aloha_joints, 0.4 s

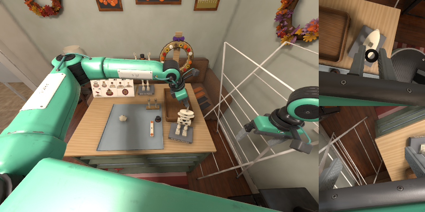R joints -23 123 19 136 107 -64 54, 389 -324 345, 0 0 -100, 0 100 0, 110. L joints 95 26 -93 106 -90 60 7, 549 -51 346, 13 -45 -89, -96 -26 0, 22. Torso joints 731. Base. Head 11 47. Camera 133 13 747, 67 13 -73, 19 -98 0
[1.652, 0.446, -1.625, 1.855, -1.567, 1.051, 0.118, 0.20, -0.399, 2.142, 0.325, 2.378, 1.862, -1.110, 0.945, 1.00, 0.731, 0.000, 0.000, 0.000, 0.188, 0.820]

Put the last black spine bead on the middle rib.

[1.641, 0.402, -1.630, 1.817, -1.580, 1.044, 0.124, 0.09, -0.399, 2.142, 0.325, 2.378, 1.862, -1.110, 0.945, 1.00, 0.731, 0.000, 0.000, 0.000, 0.187, 0.820]
